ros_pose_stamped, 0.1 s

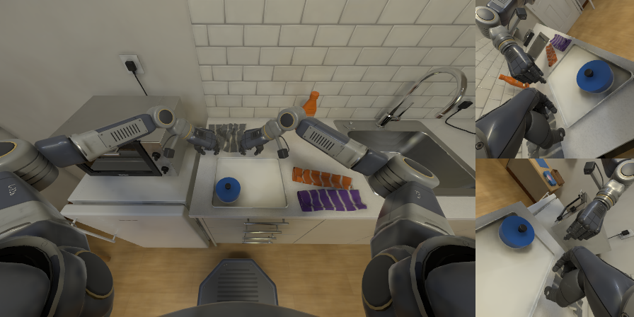R 537 -52 1035, 24 -1 -97, 1 100 -1, 19, tips 15 23 124, 15 71 125, 7 43 74, -10 40 66, -22 39 60. L 535 117 1038, 24 0 -97, 1 100 1, 19, tips 15 -23 124, 15 -71 125, 7 -43 75, -10 -40 66, -21 -39 60. Base. Head 0 52. Camera 110 0 1540, 62 0 -78, 0 -100 0
right_pose: {position: {x: 0.5368, y: -0.0525, z: 1.0352}, orientation: {x: 0.004, y: 0.993, z: -0.006, w: 0.121}}
right_gripper: {position: 0.0193}
right_thumb: {thumb_x: 0.0149, thumb_y: 0.0228, thumb_z: 0.1244}
right_index: {index_x: 0.0151, index_y: 0.0708, index_z: 0.1253}
right_middle: {middle_x: 0.0066, middle_y: 0.0433, middle_z: 0.0744}
right_ring: {ring_x: -0.0101, ring_y: 0.0403, ring_z: 0.0663}
right_little: {little_x: -0.0216, little_y: 0.0391, little_z: 0.0599}
left_pose: {position: {x: 0.5354, y: 0.1167, z: 1.0384}, orientation: {x: 0.006, y: 0.993, z: 0.003, w: 0.121}}
left_gripper: {position: 0.0194}
left_thumb: {thumb_x: 0.0147, thumb_y: -0.0228, thumb_z: 0.1241}
left_index: {index_x: 0.0149, index_y: -0.0710, index_z: 0.1253}
left_middle: {middle_x: 0.0066, middle_y: -0.0433, middle_z: 0.0746}
left_ring: {ring_x: -0.0099, ring_y: -0.0403, ring_z: 0.0660}
left_little: {little_x: -0.0214, little_y: -0.0389, little_z: 0.0597}
base: {forward: 0.0000, left: 0.0000, turn_left: 0.000}
head: {pan: -0.001, tilt: 0.900}

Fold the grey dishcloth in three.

right_pose: {position: {x: 0.5550, y: -0.0474, z: 1.0255}, orientation: {x: 0.004, y: 0.993, z: -0.006, w: 0.121}}
right_gripper: {position: 0.0196}
right_thumb: {thumb_x: 0.0145, thumb_y: 0.0224, thumb_z: 0.1245}
right_index: {index_x: 0.0150, index_y: 0.0709, index_z: 0.1253}
right_middle: {middle_x: 0.0065, middle_y: 0.0434, middle_z: 0.0746}
right_ring: {ring_x: -0.0095, ring_y: 0.0404, ring_z: 0.0658}
right_little: {little_x: -0.0214, little_y: 0.0391, little_z: 0.0600}
left_pose: {position: {x: 0.5356, y: 0.1170, z: 1.0382}, orientation: {x: 0.006, y: 0.993, z: 0.003, w: 0.121}}
left_gripper: {position: 0.0195}
left_thumb: {thumb_x: 0.0148, thumb_y: -0.0226, thumb_z: 0.1242}
left_index: {index_x: 0.0152, index_y: -0.0713, index_z: 0.1248}
left_middle: {middle_x: 0.0066, middle_y: -0.0433, middle_z: 0.0747}
left_little: {little_x: -0.0214, little_y: -0.0389, little_z: 0.0595}
base: {forward: 0.0000, left: -0.0002, turn_left: 0.000}
